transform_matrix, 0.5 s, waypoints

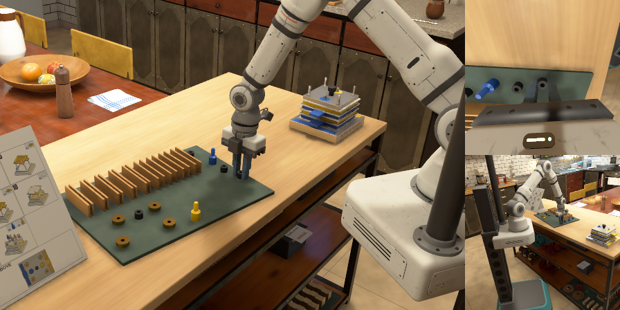R 474 304 24, 1 1 -100, -88 -47 -1, 19. Base. Camera -692 854 775, 80 -36 -48, -38 -92 5
matrix: 0.475 -0.880 0.007 0.474 -0.880 -0.475 0.006 0.304 -0.003 -0.009 -1.000 0.024; gripper: 0.019
base: 0.000 0.000 0.000

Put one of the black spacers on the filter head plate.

matrix: 0.474 -0.880 0.007 0.509 -0.880 -0.474 0.007 0.257 -0.003 -0.010 -1.000 0.084; gripper: 0.000
